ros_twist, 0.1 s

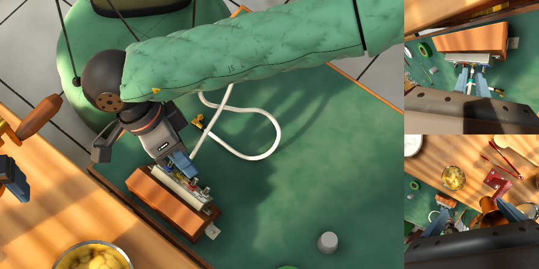R 758 -120 1107, 0 0 -100, 0 -100 0, 110. L 632 114 816, 31 41 -86, -85 -29 -44, 18. Camera 1021 156 1812, -40 -1 -92, 8 100 -5

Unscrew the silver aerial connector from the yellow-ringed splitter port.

right_twist: {linear: {x: 0.001, y: -0.004, z: -0.001}, angular: {x: 0.00, y: 0.00, z: 0.00}}
right_gripper: {position: 0.110}
left_twist: {linear: {x: -0.006, y: -0.006, z: 0.002}, angular: {x: 0.55, y: -0.58, z: -0.73}}
left_gripper: {position: 0.018}
